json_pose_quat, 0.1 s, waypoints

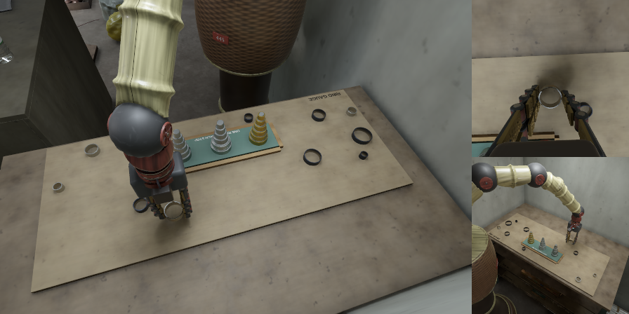R 741 212 64, 1 0 -100, 73 -68 0, 42. Camera 887 446 635, -50 -27 -83, -51 86 3
{"arm": {"position": [0.741, 0.212, 0.064], "rotation": [0.000, 0.917, 0.399, 0.004], "gripper": 0.042}}

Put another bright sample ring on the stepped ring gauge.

{"arm": {"position": [0.710, 0.210, 0.106], "rotation": [0.001, 0.916, 0.400, 0.003], "gripper": 0.033}}
